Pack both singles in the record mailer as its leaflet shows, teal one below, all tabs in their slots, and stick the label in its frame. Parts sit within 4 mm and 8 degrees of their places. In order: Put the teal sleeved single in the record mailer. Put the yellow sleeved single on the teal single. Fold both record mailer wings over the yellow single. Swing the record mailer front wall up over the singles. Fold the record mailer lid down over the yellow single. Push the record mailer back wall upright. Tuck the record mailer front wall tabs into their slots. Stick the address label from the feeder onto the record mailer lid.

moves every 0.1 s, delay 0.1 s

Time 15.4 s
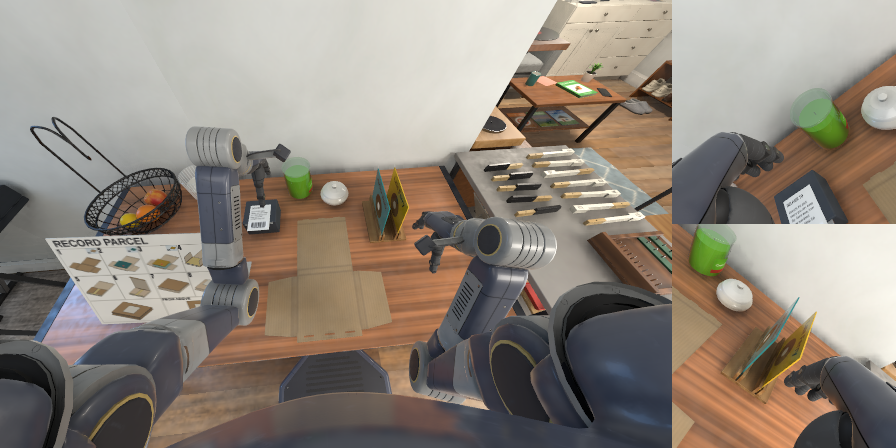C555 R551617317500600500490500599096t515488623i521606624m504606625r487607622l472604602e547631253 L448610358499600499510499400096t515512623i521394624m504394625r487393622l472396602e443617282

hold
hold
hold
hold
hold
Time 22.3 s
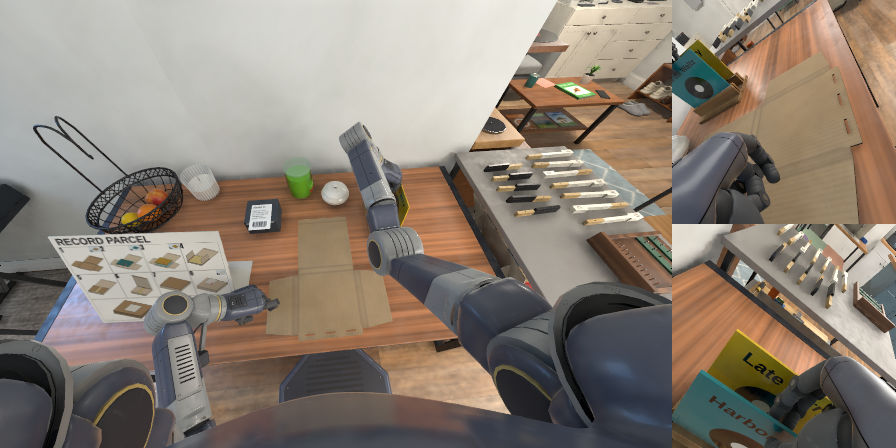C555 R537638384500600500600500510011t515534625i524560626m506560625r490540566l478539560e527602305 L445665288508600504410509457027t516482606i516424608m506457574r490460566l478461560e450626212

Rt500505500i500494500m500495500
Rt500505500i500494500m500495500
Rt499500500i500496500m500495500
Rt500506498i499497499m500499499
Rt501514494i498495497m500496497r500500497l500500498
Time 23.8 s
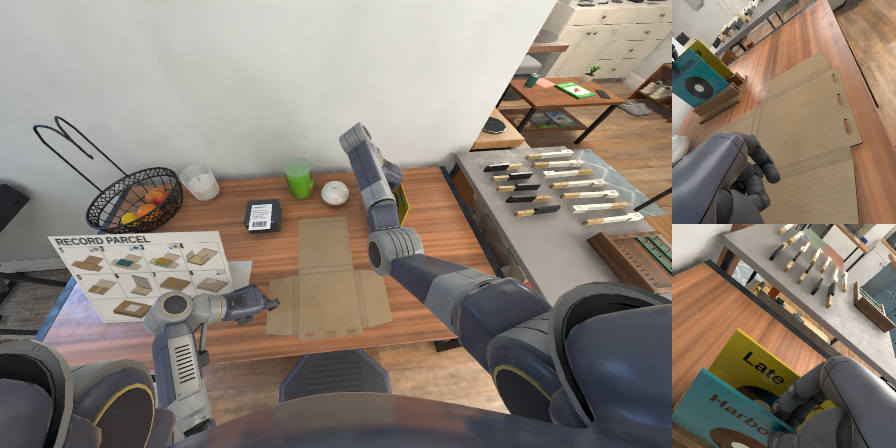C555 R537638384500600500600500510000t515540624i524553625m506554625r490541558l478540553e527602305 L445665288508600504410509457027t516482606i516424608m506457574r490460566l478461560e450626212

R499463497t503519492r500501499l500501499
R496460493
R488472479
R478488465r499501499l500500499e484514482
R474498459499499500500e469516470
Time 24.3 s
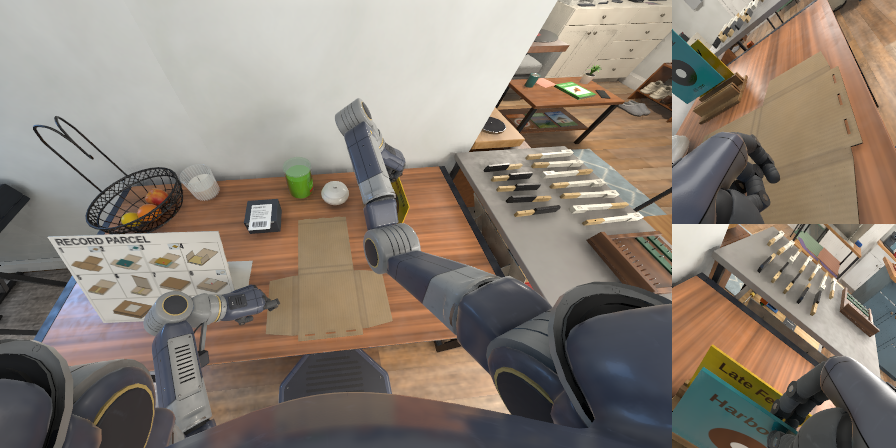C555 R533621377500600500600500510000t515540624i524553625m506554625r490542556l478542552e525600306 L445665288508600504410509457027t516482606i516424608m506457574r490460566l478461560e450626212

R475502459498497500500e464513465
R479504464497492502500e474512468
R484505470495487503500e485512473
R488506475494485504500e492511478
R488506478494484504500e496510482
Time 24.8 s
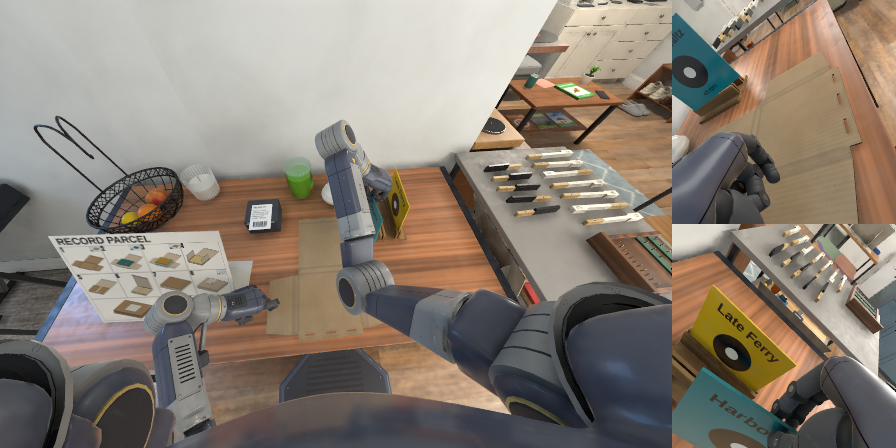C555 R522623358496600495597505525000t515540624i524553625m506554625r490542556l478542551e512609289 L445665288508600504410509457027t516482606i516424608m506457574r490460566l478461560e451626212

R488505479494484504500e497509483
R488505479494484504500e497508483
R488505479495484505500e497507483
R488505479495484505500e498506483
R489505479494484505500e498505484
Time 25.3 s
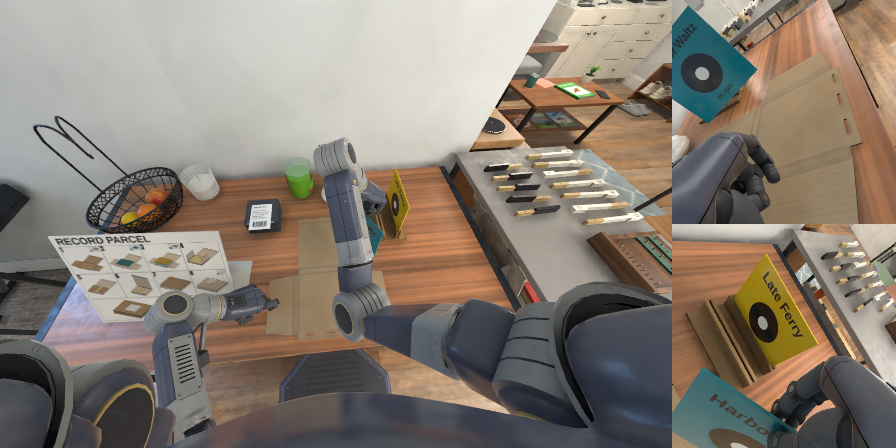C555 R515626346492598483584516552000t515540624i524553625m506554625r490542556l478542551e510614279 L445665288508600504410509457027t516482606i516424608m506457574r490460566l478461560e450626212

R489506479494484504500e497505484
R488506479494484504500e497505484
R488505479494484505500e497504484
R488505479495484505500e497503484
R488506479495485504500e497503484
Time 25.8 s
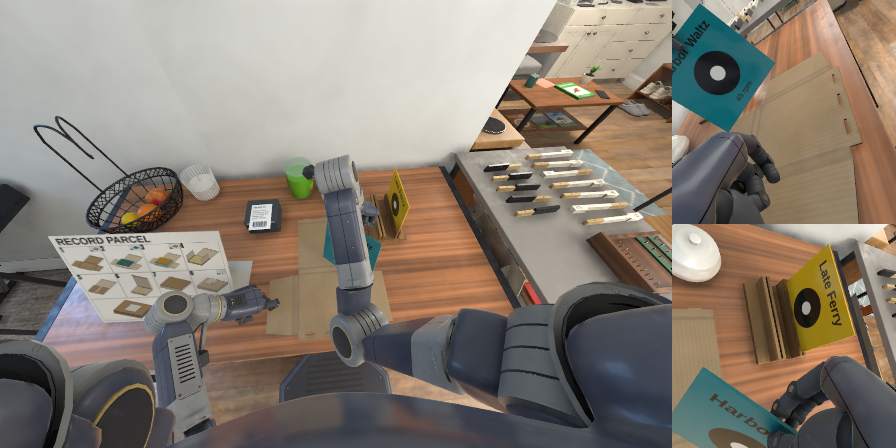C555 R508629334491595469562530573000t515540624i524553625m506554625r490542556l478542551e509617269 L445665289508600504410509457027t516482606i516424608m506457574r490460566l478461560e450626212

R488506479494485504500e497502484
R488506479494484505500e497501484
R488505479495484505500e497501484
R488505479495484504500e497501485
R487506479494484504500e497500486
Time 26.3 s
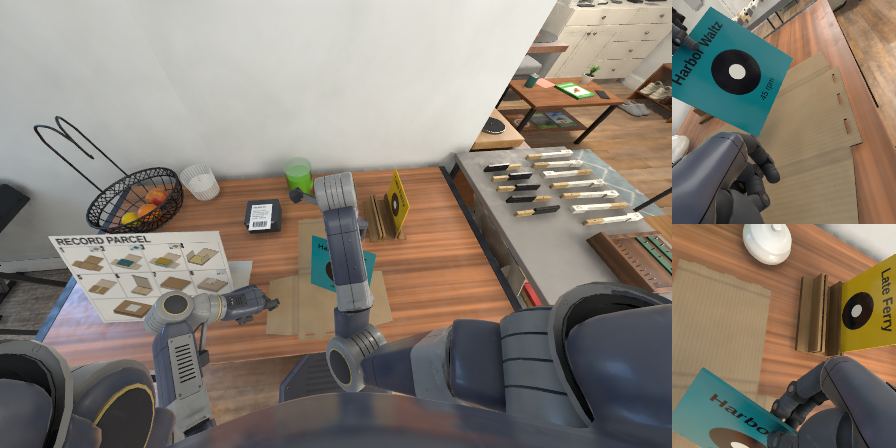C555 R501633323495590458535542584000t515540624i524553625m506554625r490542556l478542551e508618260 L445665289508600504410509457027t516482606i516424608m506457574r490460566l478461560e450626212

R487506479494484505500e497500486
R488506478495484505500e497500485
R488506479495484504500e498499486
R488506480494485504500e499499488
R489508481495486504500e501500488
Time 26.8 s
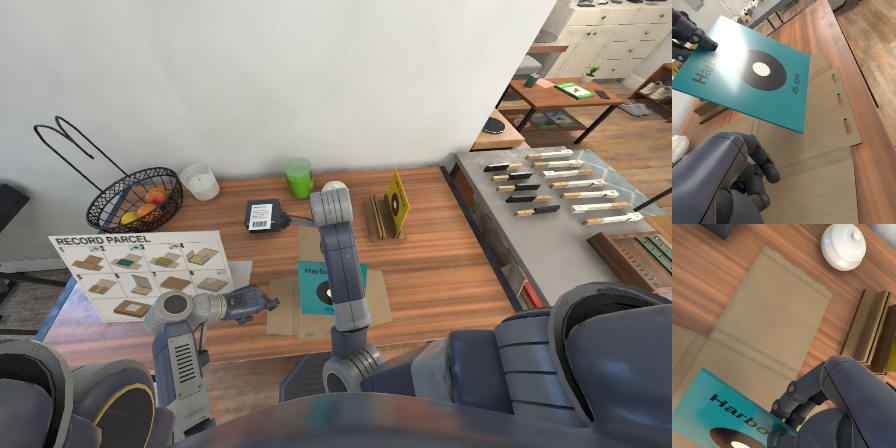C555 R494636311502585448504552585000t515540624i524553625m506554625r490542556l478542551e507618252 L445665289508600504410509457027t516482606i516424608m506457574r490460566l478461560e450626212

R493516487497491503500e502502486
R497522494498496502500i497489496r500501500e502501487
R500515497e502501492
Re501500497
hold
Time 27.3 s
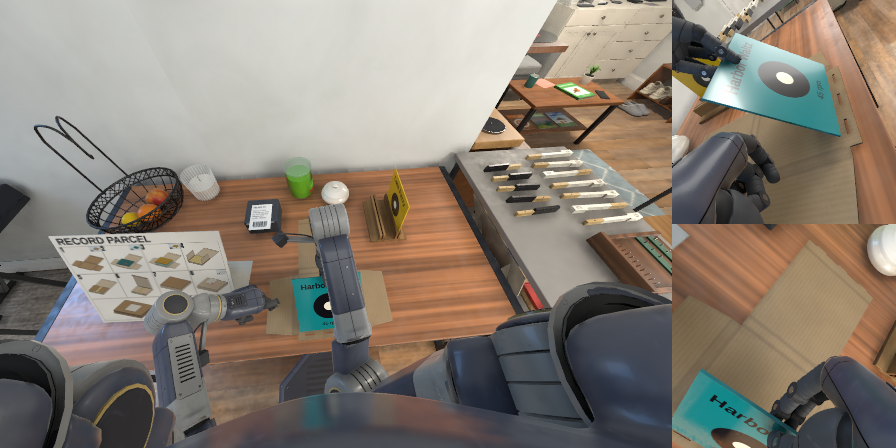C555 R491644306506583444492556582000t515540624i524553626m506554625r490543556l478542551e508619246 L445665289508600504410509457027t516482606i516424608m506457574r490460566l478461560e450626212

hold
R499511507493501500500
R498522515485501499500
R499525518484501499500
R500522516486500499500
R500512509492500500500
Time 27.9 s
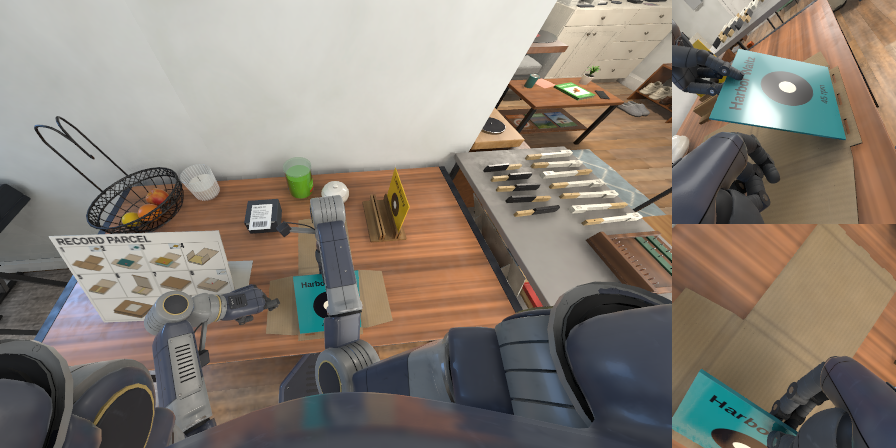C555 R490652311506572430494570571000t515540624i524553626m506554625r490543556l478541551e503615255 L445665289508600504410509457027t516482606i516424608m506457574r490460566l478461560e450626212

hold
hold
hold
R501501500501500500500t502514495i498491496m500494497
R501502502502500500500t500505499i499497499m500498499
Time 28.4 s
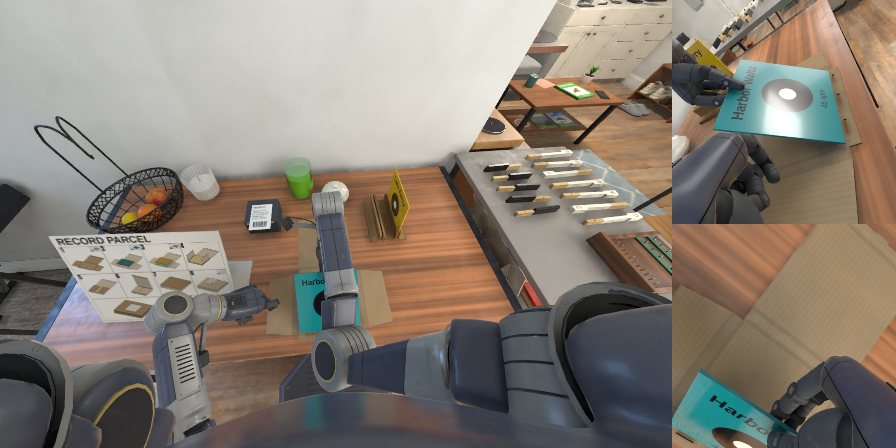C555 R490654313506566426494575566000t515540624i524553626m506554625r490543556l478541551e502614260 L445665289508600504410509457027t516482606i516424608m506457574r490460566l478461560e450626212

R500502502502500500500t500499500i500501500m500501500
R500501501502500500500t500498500i500503500m500502500
R501501501503500500500t500497500i500503500m500503500
R501502502504500500500t500496500i500504500m500504500
R500507506506500501500t500489500i500512500m500512500r500498504l501499504
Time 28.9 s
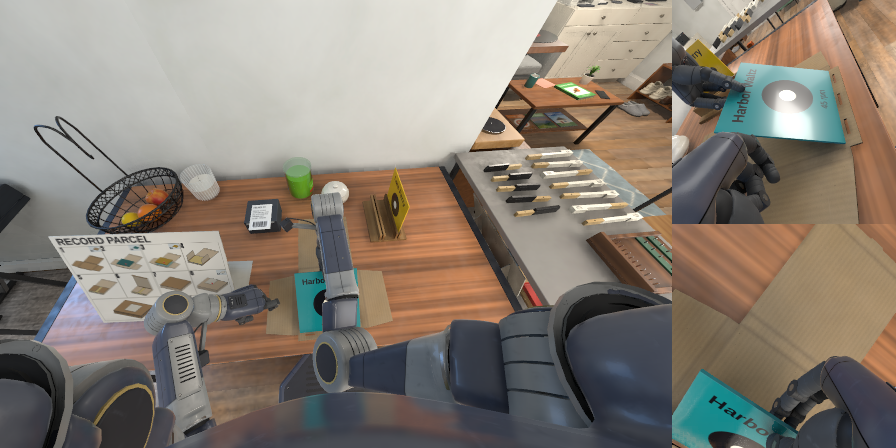C555 R490656314506569428494572569003t515537624i524556626m506556625r490543556l478541551e502614259 L445665289508600504410509457027t516482606i516424608m506457574r490460566l478461560e450626212

R499513510510499501500t500489500i500512500m500512500r500499503l500499503
R500520510511499501500r500498507l501498506
R500525510511499501500t500496500r500500504l500499503
R500527509510500501500r500500504l500500503e511508490
R500526507508500501500r500500502l500500502e509507491
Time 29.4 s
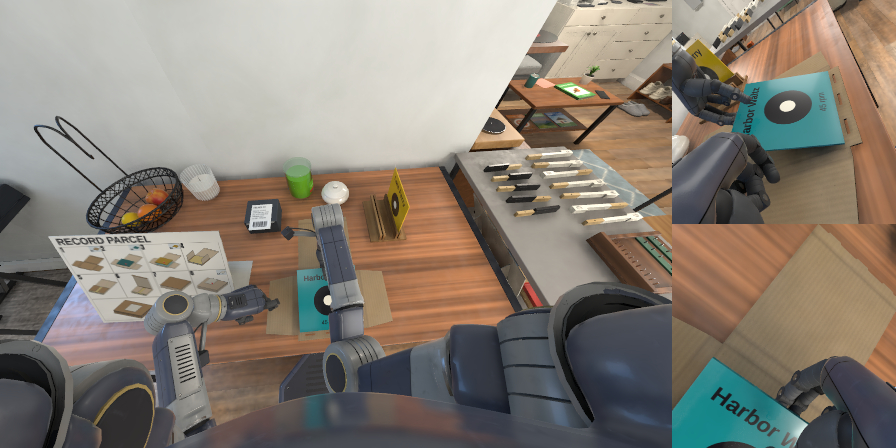C555 R489665320506580441492559580028t515526624i524569626m506569625r490541562l478539556e507618255 L445665289508600504410509457027t516482606i516424608m506457574r490460566l478461560e450626212

R500521505506500500500r500500502
R500516503504499500500
R500512501503499501500r500500501l501500501
R501510500503500501500r500499501l501500501
R501505501505501500500
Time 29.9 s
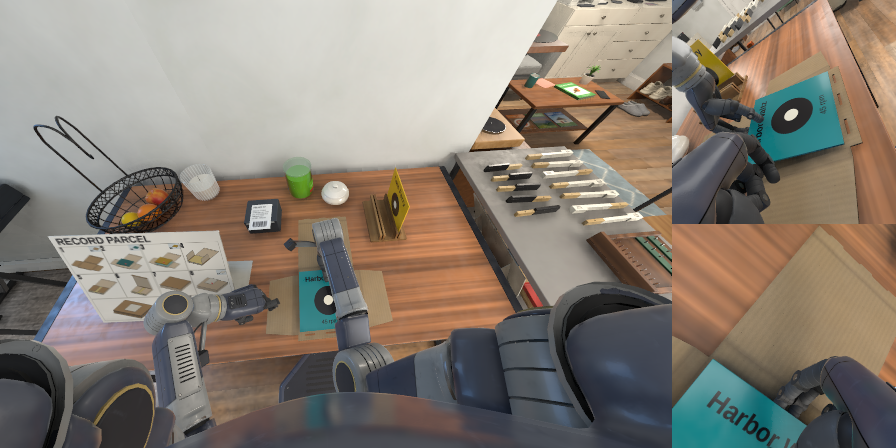C555 R489676323506586449491551585029t515525624i524569626m506569625r490541565l478539558e511621252 L445665289508600504410509457027t516482606i516424608m506457574r490460566l478461560e450626212

R501501502508500500500r500499501
R501501503510500501500i500501500
R500501503509500501500
R500500501505500501500
hold
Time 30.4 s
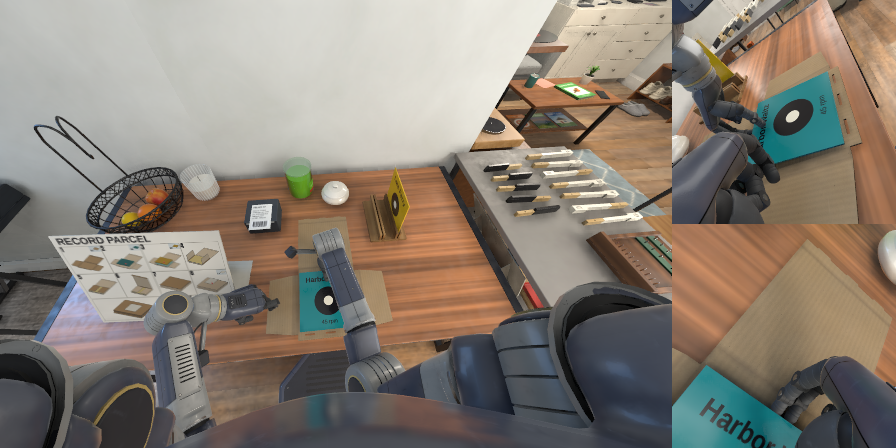C555 R489678325505592462491539592028t515525624i524567625m506569625r490540566l479539559e517624248 L445665289508600504410509457027t516482606i516424608m506457574r490460566l478461560e450626212

Ri500502500
Ri500502500
R501497500
R505483504501503499500i500502500
R510469508502507499500
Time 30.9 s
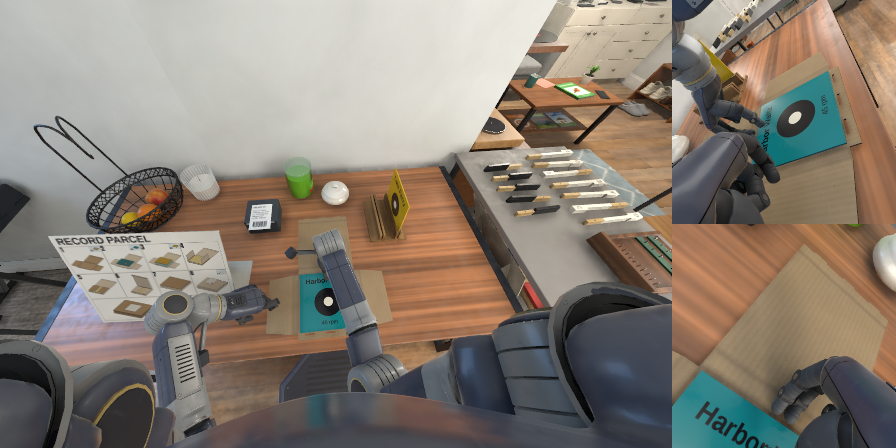C555 R489677326504593463491537592029t515525624i524569625m506569625r490540566l479539559e518624248 L445665289508600504410509457027t516482606i516424608m506457574r490460566l478461560e450626212

R517467514502512498500i500499500e485492506
R523473519503516497500e483491510
R524476522503517497500
R524476522503517497500
R524475521504517497500
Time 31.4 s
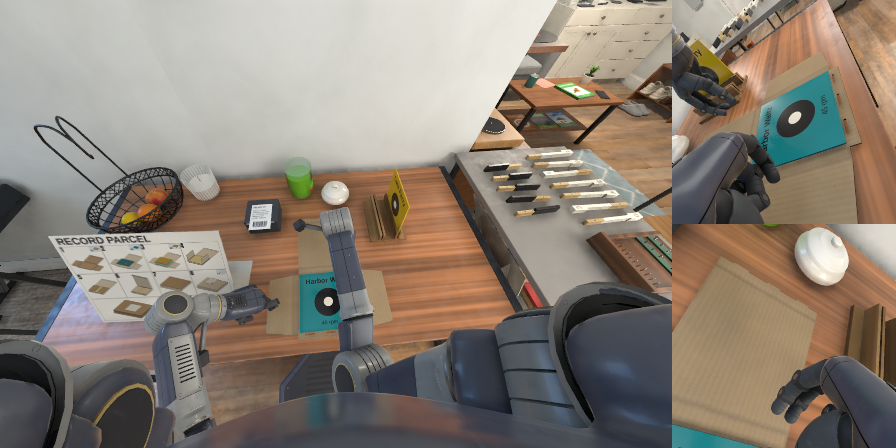C555 R499661336499595468518532593029t515525624i524569625m506569625r490540566l479539559e511621252 L445665289508600504410509457027t516482606i516424608m506457574r490460566l478461560e450626212

R524476521504517497500
R524476521504517497500
R524476521504517497500
R524476521504517496500
R524477521504517496500
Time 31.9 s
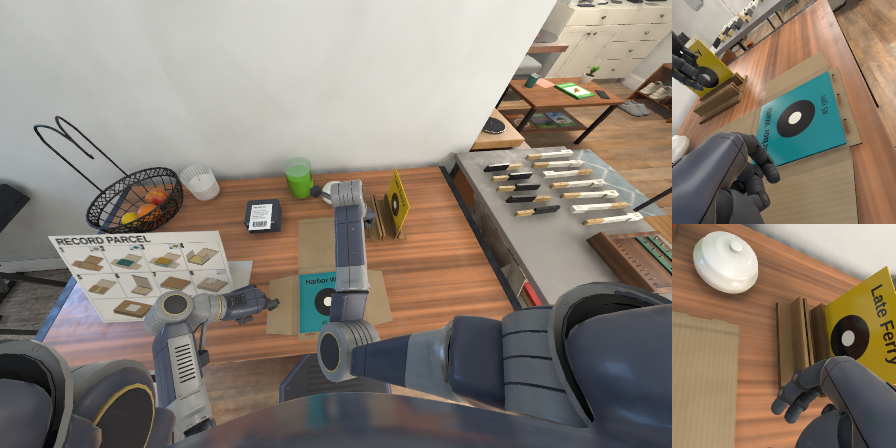C555 R512648349495597476549524584029t515525624i524569625m506569625r490540566l479539559e504615262 L445665289508600504410509457027t516482606i516424608m506457574r490460566l478461560e450626212

R524477521504517497500
R524477521503517497500e492482526
R524477521504517497500e493482526
R523478521504517497500
R524478521504517497500
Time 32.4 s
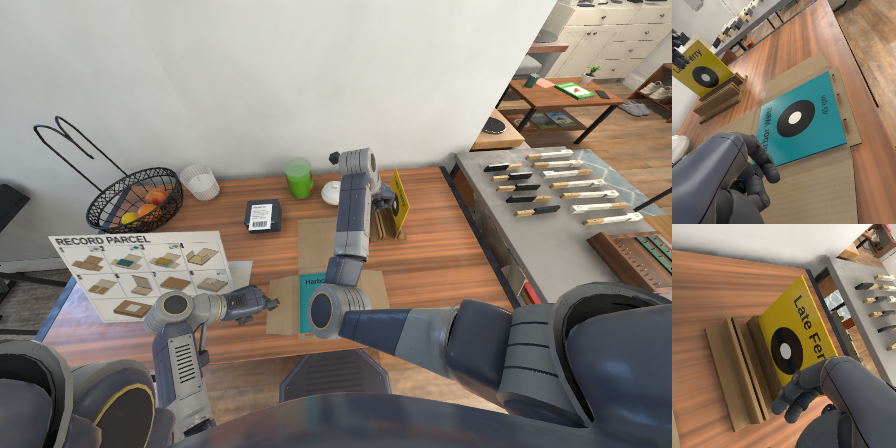C555 R525635361494599484575515564029t515525624i524569625m506569625r490540566l479539559e499606276 L445665288508600504410509457027t516482606i516424608m506457574r490460566l478461560e450626212

R525479521504516496500
R525482521504517497500
R525483521504517497500
R527486521504517497500
R528491522504517497500
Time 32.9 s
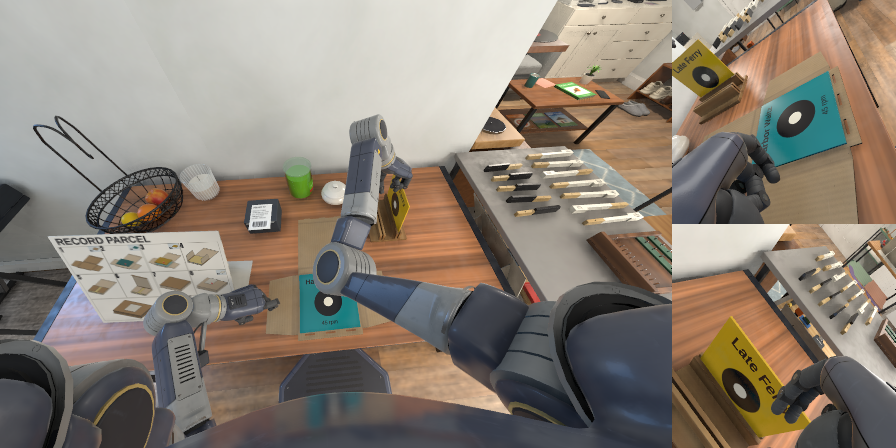C555 R539625374496600493593506537029t515525624i524569625m506569625r490540566l479539559e502597292 L445665288508600504410509457027t516482606i516424608m506457574r490460566l478461560e450626212

R528495522504516497500
R527500520504515497500
R520511513503512498500
R511519507502507499500
R505513502
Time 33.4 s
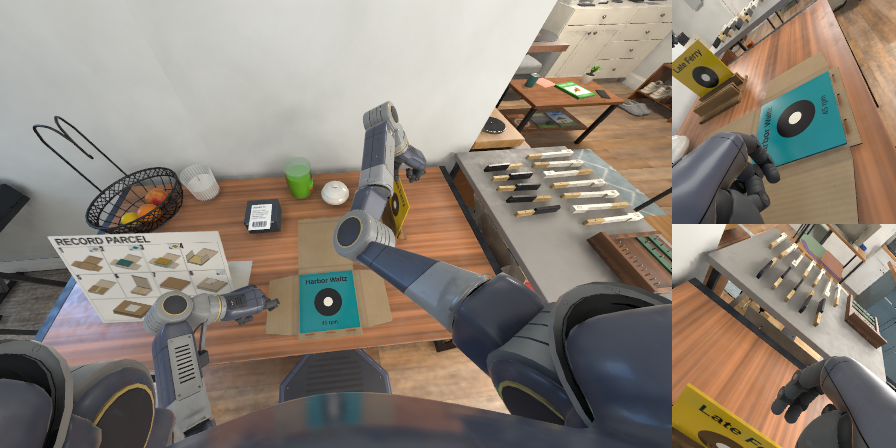C555 R552627384500600499599500510029t515525624i524569625m506569625r490540566l479539559e511590305 L445665288508600504410509457027t516482606i516424608m506457574r490460566l478461560e450626212

hold
hold
R500500499
R500502499t500505500i500496500m501496500
R500509499e499500499
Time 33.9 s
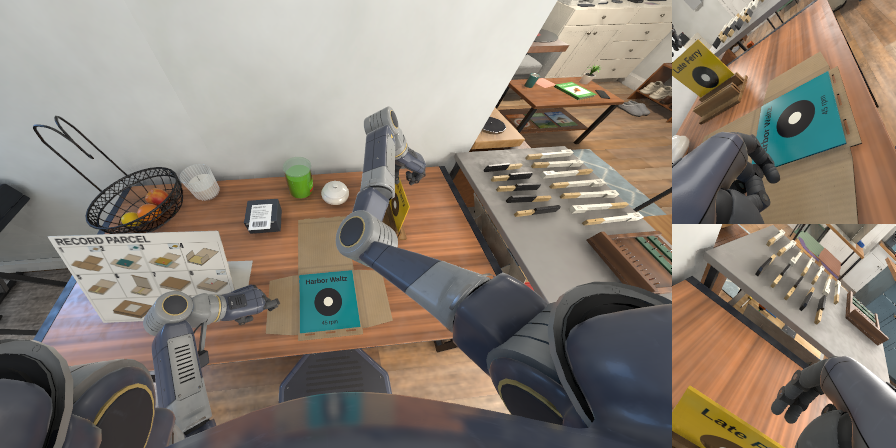C555 R552629385500600500600500510029t515525624i524569625m506569625r490540566l479539559e512591306 L445665288508600504410509457027t516482606i516424608m506457574r490460566l478461560e450626212

R500517498t500505500i500495500m500495500
R500518498t500505500i500495500m500495500
R500514499t500504500i500495500m500495500
R501510499t500505500i500495500m500495500
R501506499t500505500i500495500m500495500
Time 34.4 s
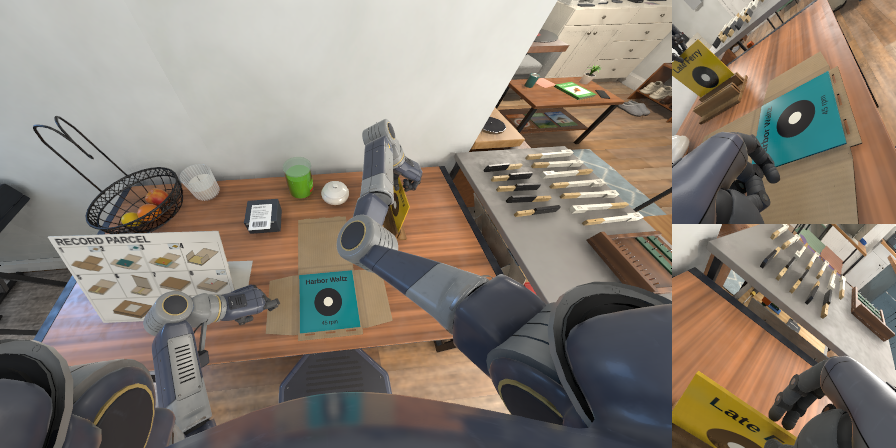C555 R552637385500600500600500510013t515533625i524561625m507561625r490540566l479539559e513593304 L445665288508600504410509457027t516482606i516424608m506457574r490460566l478461560e450626212

Rt500505500i500495500m500495500
R500500499t500505500i500495500m500495500
Rt500505500i500495500m500495500
Rt500505500i500495500m500495500
Rt500505498i499498499m500499499
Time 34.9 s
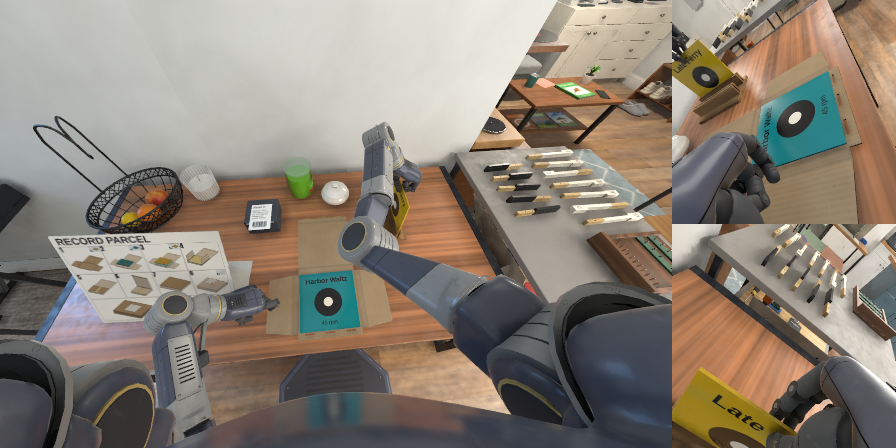C555 R552638385500600500600500510001t515538625i524554626m507555626r490540566l479539559e513594304 L445665288508600504410509457027t516482606i516424608m506457574r490460566l478461560e450626212

Rt501512495i498495497m499496497r500501498l500500498
Rt502520491i498492496m499493495r500500497
Rt502520492i498490496m499491496r500500497l501500497
Rm499491496r500500497
Rr500500497l501501498
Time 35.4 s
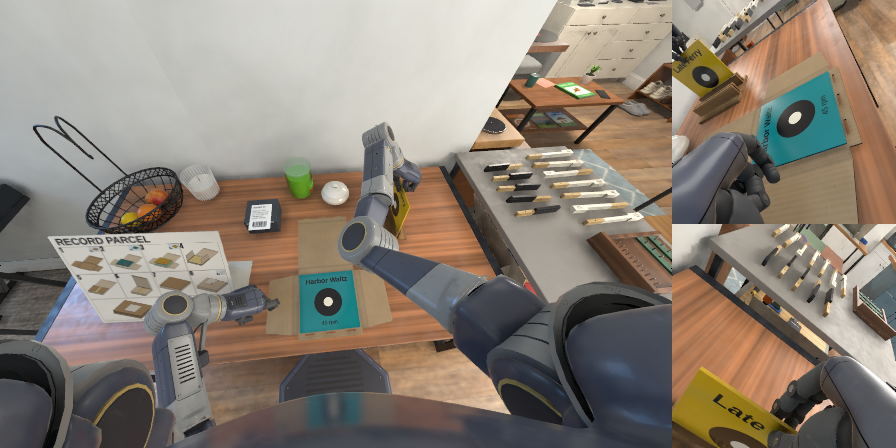C555 R552638385500600500600500510000t515541624i524554625m506554625r490540563l479539557e513594304 L445665288508600504410509457027t516482606i516424608m506457574r490460566l478461560e450626212

Rr500500497l500500498
Rr500500497l500500498
hold
Rr500501497l500501498
R501497499
R501485499
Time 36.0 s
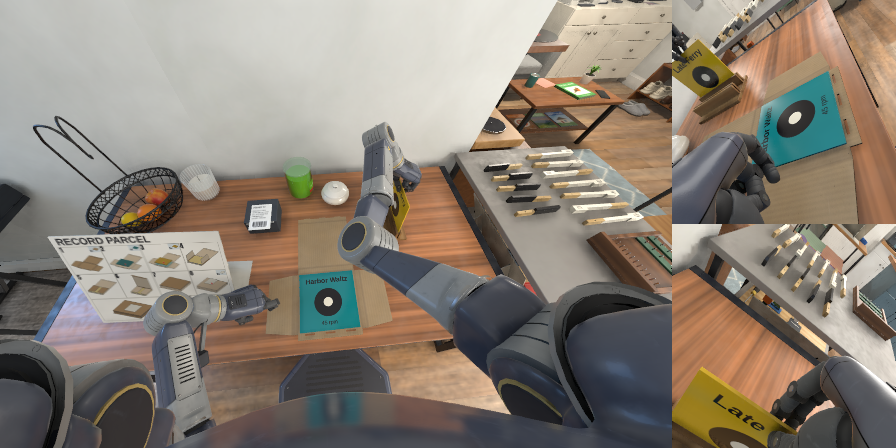C555 R552638385500600500600500510000t515540624i524554625m505554625r490540559l479540553e513594304 L445665288508600504410509457027t516482606i516424608m506457574r490460566l478461560e450626212

R500472498r500501499l500501498
R497462496
R494460491
R483472477r499501499e480497487
R473488464
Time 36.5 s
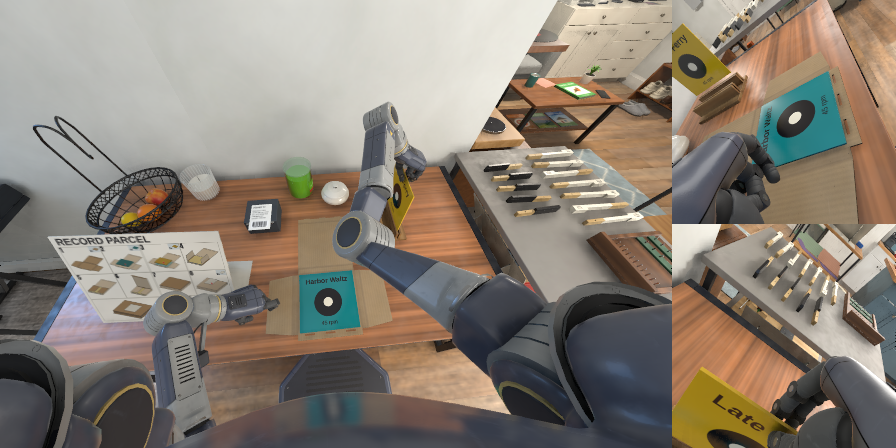C555 R551623383500600500600500510000t515540624i524553625m505554625r490542557l478541551e510590305 L445665288508600504410509457027t516482606i516424608m506457574r490460566l478461560e450626212

R469496458499499500500
R470499459498496501500
R474500464496491502500
R478502469495486504500
R481503474494484505500
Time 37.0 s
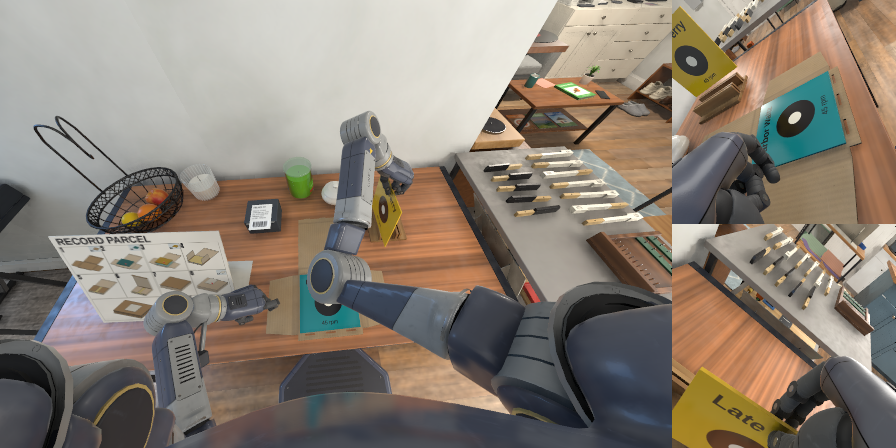C555 R536620363499600498599502517000t515540624i524554625m505554625r490542556l478541551e499598287 L445665288508600504410509457027t516482606i516424608m506457574r490460566l478461560e451626212

R483503476494483505500e492505480
R483503477494483505500
R483503477494483504500
R484503477494483504500
R484504477494483505500
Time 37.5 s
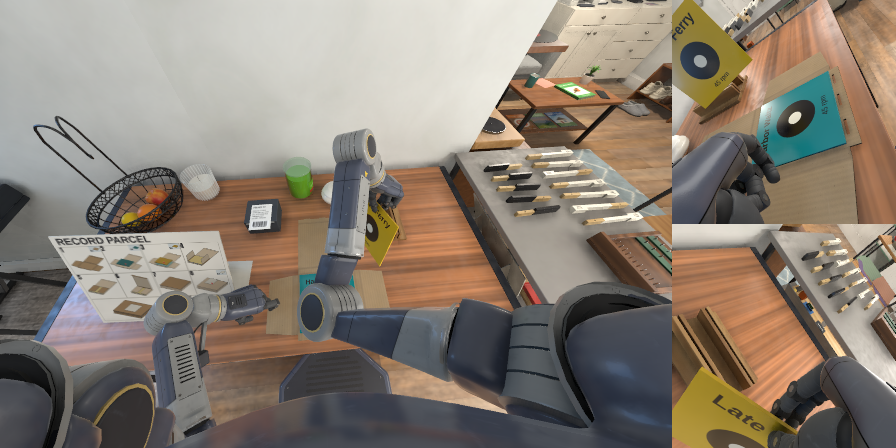C555 R525622349493599485587513547000t515540624i524554625m505554625r490542556l478541551e495602275 L445665288508600504410509457027t516482606i516424608m506457574r490460566l478461560e450626212

R483504477494484505500e491498481
R483504478494484505500e489494480
R483504478494483505500e491495481
R483504477494483505500e490494480
R483504477494483505500e492495481
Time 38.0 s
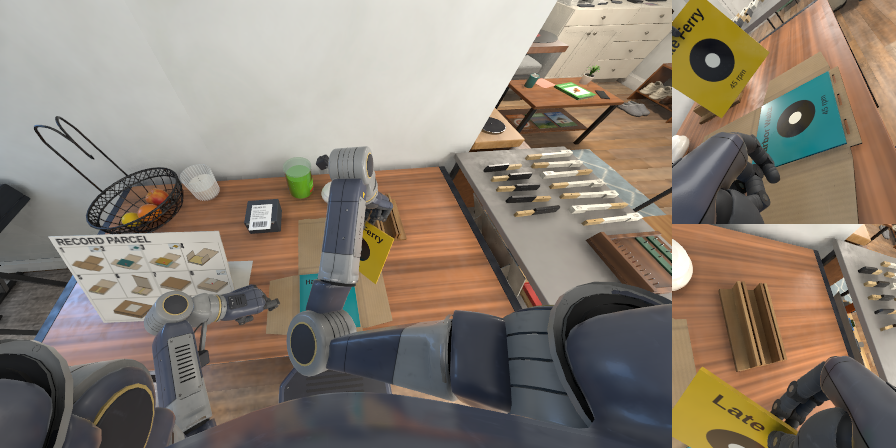C555 R515624336491595472566527570000t515540624i524554625m505554625r490542556l478541551e492603264 L445665289508600504410509457027t516482606i516424608m506457574r490460566l478461560e450626212

R483504478494483504500e492493481
R483505478494483504500e491491480
R483505477494484505500e493493481
R483504477494484505500i497490495m500491495r500501499e492490481
R482504477494483505500e493490482
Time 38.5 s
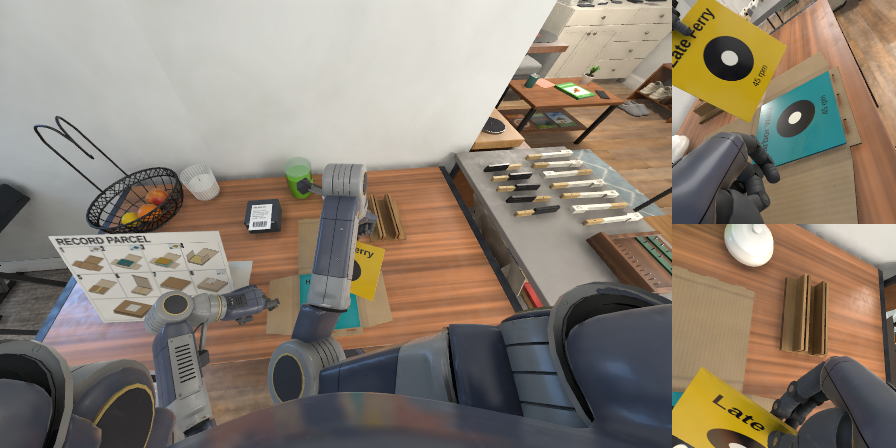C555 R506627324494591458538540583000t515540624i524554625m505554625r490542556l478541551e487599253 L445665289508600504410509457027t516482606i516424608m506457574r490460566l478461560e450626212

R482505477495483505500e497495483
R483505477495483505500
R483504477494483505500e499496485
R483505478494484504500e495488485
R486511482495488504500e497491486
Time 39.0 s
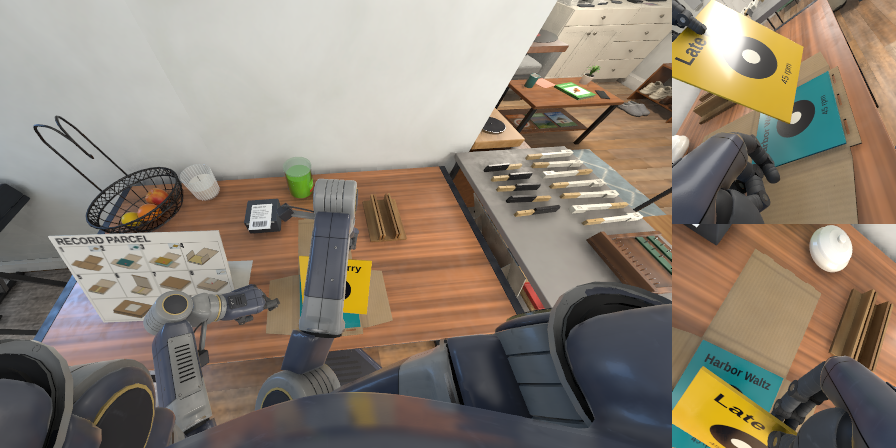C555 R496630311502586448506552586000t515540624i523554625m506554625r490543556l478541551e486596243 L445665289508600504410509457027t516482606i516424608m506457574r490460566l478461560e450626212

R491516488497492503500e502500490
R497511494499496501500
hold
R501500499
R501499499500500501500
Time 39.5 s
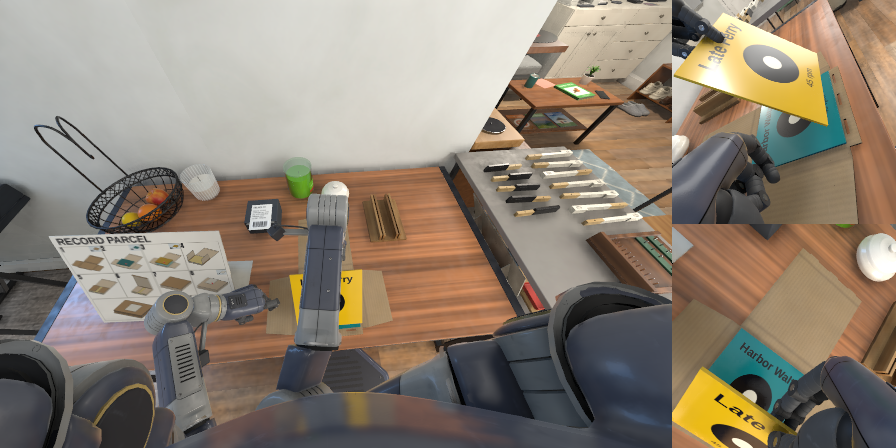C555 R491635305506583445492556583000t515540624i523554625m506554625r490543556l478541551e486595238 L445665289508600504410509457027t516482606i516424608m506457574r490460566l478461560e450626212

hold
R501499499500500500500
R501500499 L501500499
R501505499e500505500 L501505499e500506500
R501512499e499513501 L501512499e500514500
